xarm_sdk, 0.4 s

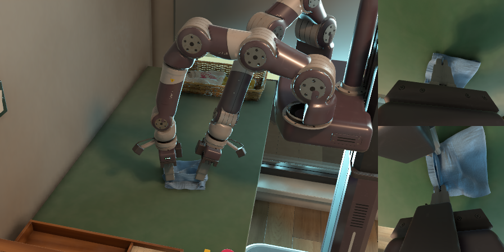R 353 140 818, 28 14 -95, 23 -97 -8, 3. L 448 163 815, -8 -6 -99, 35 -94 3, 3. Base. Camera 126 1312 1744, 19 -83 -53, -97 -24 2
right.set_servo_cartesian([352.8, 140.5, 818.0, -175.3, -18.0, 11.7])
right.set_gripper_position(25)
left.set_servo_cartesian([447.6, 163.3, 815.3, 178.1, 5.5, 20.4])
left.set_gripper_position(24)
base.move(0.0, 0.0, 0.0)

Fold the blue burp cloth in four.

right.set_servo_cartesian([352.2, 139.4, 816.5, -175.4, -18.0, 11.7])
right.set_gripper_position(251)
left.set_servo_cartesian([447.5, 163.1, 815.3, 178.1, 5.5, 20.4])
left.set_gripper_position(251)
